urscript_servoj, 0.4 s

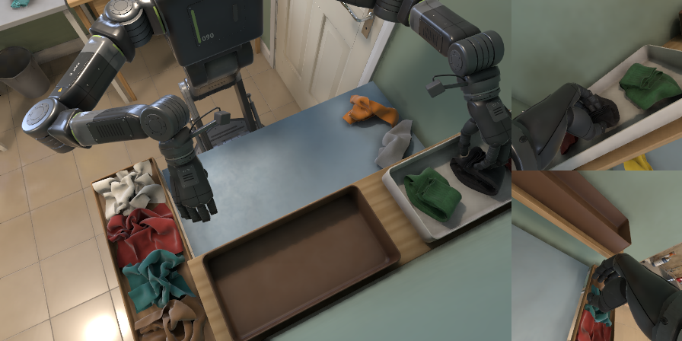R joints 87 51 -68 108 -120 90 -121, 516 -235 357, 4 0 -100, 99 -13 4, 30, tips 15 24 124, 21 69 125, 4 69 125, -12 70 122, -28 72 110. L joints 90 40 -67 60 63 -59 18, 708 329 399, 28 -1 -96, -96 3 -28, 27, tips 15 -26 124, 21 -68 125, 4 -68 125, -12 -68 121, -28 -70 109. Torso joints 389. Base. Camera 772 -218 1043, -37 15 -92, 45 89 -3
servoj([1.5213, 0.8879, -1.1856, 1.8871, -2.1027, 1.5761, -2.1124]) # right
rq_move(176) # right
set_thumb([0.015, 0.024, 0.124]) # right
set_index([0.021, 0.069, 0.125]) # right
set_middle([0.004, 0.069, 0.125]) # right
set_ring([-0.012, 0.070, 0.122]) # right
set_little([-0.028, 0.072, 0.110]) # right
servoj([1.5738, 0.6964, -1.1670, 1.0476, 1.1002, -1.0251, 0.3108]) # left
rq_move(184) # left
set_thumb([0.015, -0.026, 0.124]) # left
set_index([0.021, -0.068, 0.125]) # left
set_middle([0.004, -0.068, 0.125]) # left
set_ring([-0.012, -0.068, 0.121]) # left
set_little([-0.028, -0.070, 0.109]) # left
set_torso([0.389])
set_base([0.000, 0.000, 0.0000])

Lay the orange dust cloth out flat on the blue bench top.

set_middle([0.004, 0.070, 0.125]) # right
servoj([1.6145, 0.6866, -1.1540, 1.0357, 1.1094, -1.0708, 0.2966]) # left
set_little([-0.027, -0.070, 0.109]) # left
set_base([0.000, 0.000, 0.0001])
